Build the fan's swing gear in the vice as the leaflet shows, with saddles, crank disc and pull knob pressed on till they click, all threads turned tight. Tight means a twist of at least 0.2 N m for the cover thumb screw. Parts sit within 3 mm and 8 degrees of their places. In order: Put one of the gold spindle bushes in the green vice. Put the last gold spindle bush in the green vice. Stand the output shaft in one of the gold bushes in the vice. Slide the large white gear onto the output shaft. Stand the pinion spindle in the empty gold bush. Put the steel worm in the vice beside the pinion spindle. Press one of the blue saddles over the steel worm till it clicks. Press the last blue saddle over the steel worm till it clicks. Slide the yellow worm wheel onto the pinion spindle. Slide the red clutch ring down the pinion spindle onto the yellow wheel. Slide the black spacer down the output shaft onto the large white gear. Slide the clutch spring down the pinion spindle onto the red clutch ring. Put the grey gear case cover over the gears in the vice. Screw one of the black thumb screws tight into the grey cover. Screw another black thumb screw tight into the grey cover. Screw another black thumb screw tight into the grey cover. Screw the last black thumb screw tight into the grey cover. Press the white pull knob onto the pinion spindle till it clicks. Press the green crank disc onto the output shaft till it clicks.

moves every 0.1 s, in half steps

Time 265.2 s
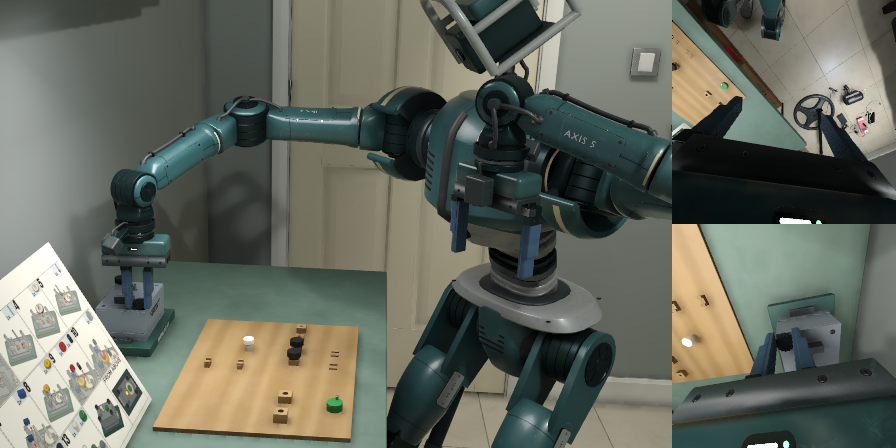C517 R415644586500600500400500501022e457570646 L554590508500600499559499419110e617559475

R497502503500560500500
hold
hold
hold
R500502500500502500510
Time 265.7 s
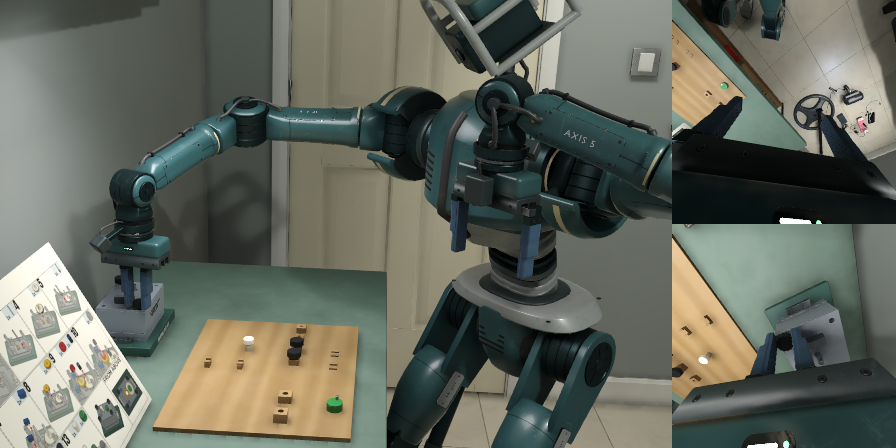C517 R415644586500600500403500526022e457570645 L554590508500600499559499419110e617559475

R500502500500502500507
hold
hold
hold
hold
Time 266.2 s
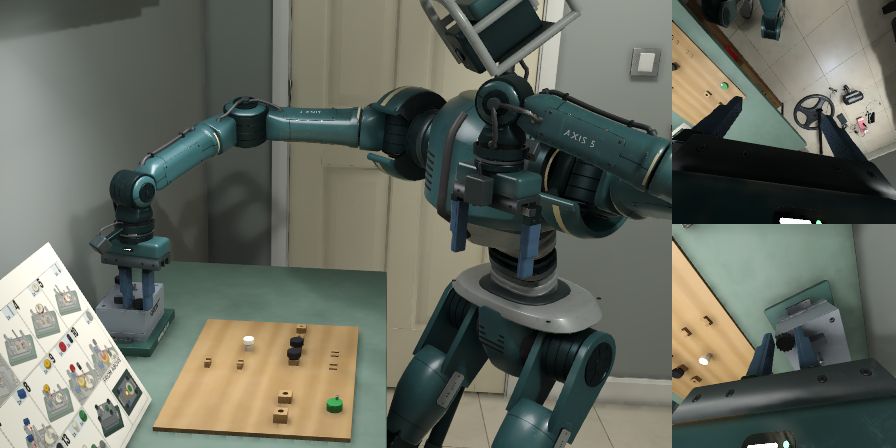C517 R415644586500600500404500527029e457570645 L554590508500600499559499419110e617559475

R512476498500488500500
R527456499500472500500
R553462498500446500500e504470530
R574482496500424500500
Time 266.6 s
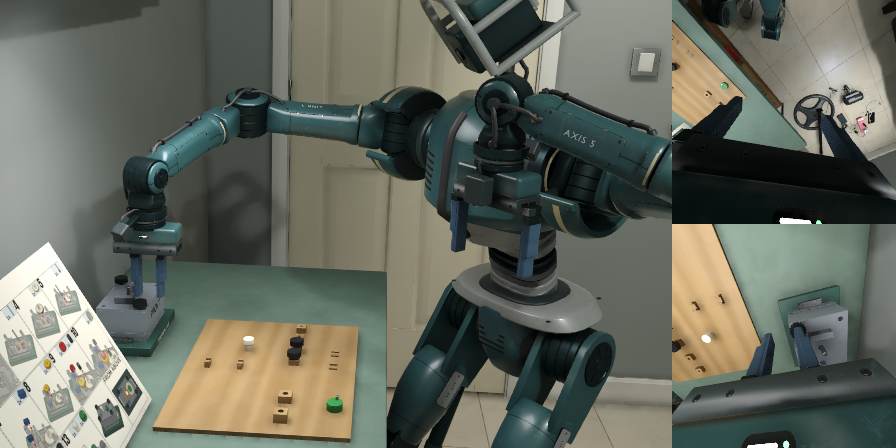C517 R422637586500600500400500499029e457566649 L554590508500600499559499419110e617559475

R586498497502412499500
R586502497502410499500
R587500496500410497500
R587500496500410497500e504494517
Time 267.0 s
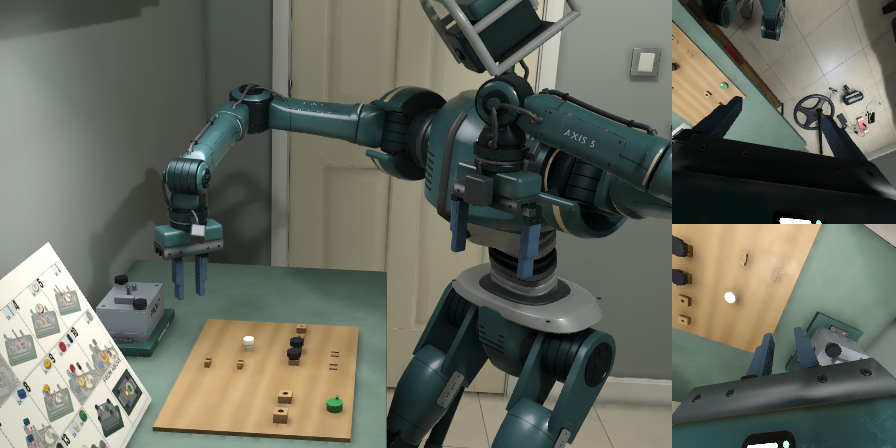C517 R438637586500600500416500445029e458565656 L554590508500600499559499419110e617559475

R587500496500412497500
R587500496499412498500
R586500497500410500500
R586500497502410499500e500496500
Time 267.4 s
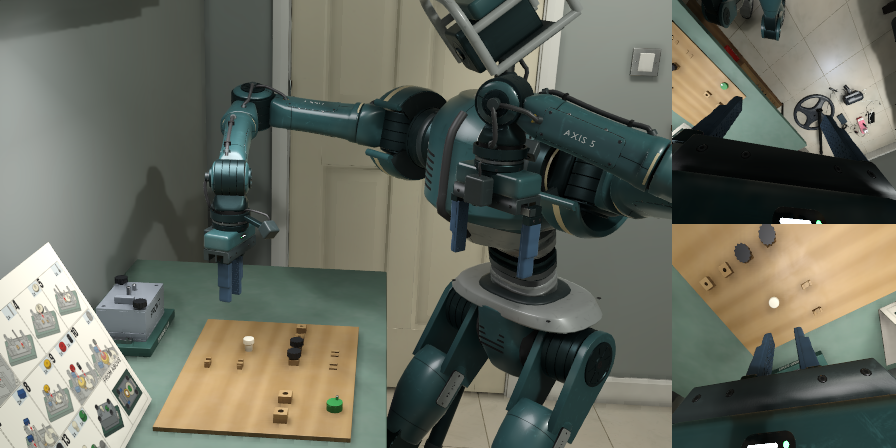C517 R458637586499600500475499403029e459565659 L554590508500600499559499419110e617559475

R586500495502410499500e498494491
R586502495500410497500e497494487
R586506497500412497500
R584514499502414499500
